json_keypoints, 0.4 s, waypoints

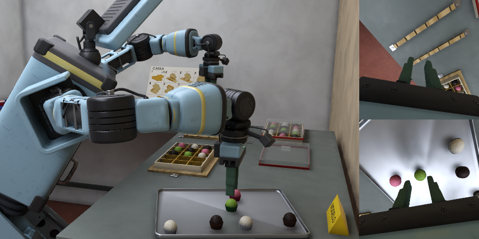R 492 -436 63, 0 0 -100, -41 -91 0, 35. L 590 304 172, 0 0 -100, 35 -94 0, 25. Base. Camera 221 -1430 458, 14 97 -22, 99 -14 1
{"right": {"points": [492.8, -436.5, 182.5, 503.5, -410.6, 62.6, 481.0, -461.3, 62.5]}, "left": {"points": [590.7, 304.5, 291.7, 598.2, 283.3, 171.6, 582.3, 325.6, 171.7]}, "base": [0.0, 0.0, 0.000]}

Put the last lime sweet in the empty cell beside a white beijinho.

{"right": {"points": [491.5, -439.3, 152.6, 502.6, -413.7, 32.6, 480.1, -464.4, 32.5]}, "left": {"points": [590.8, 304.5, 291.5, 598.2, 283.4, 171.5, 582.2, 325.7, 171.6]}}
